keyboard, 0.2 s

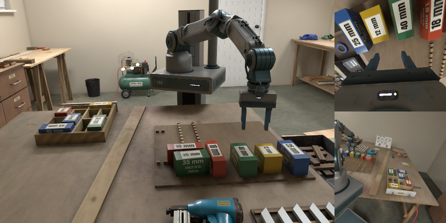R 284 369 865, 0 100 0, -99 0 16, 63. Base. Camera 485, -1 34 94, 100 3 0

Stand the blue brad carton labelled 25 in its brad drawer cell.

B 5 0 0.3
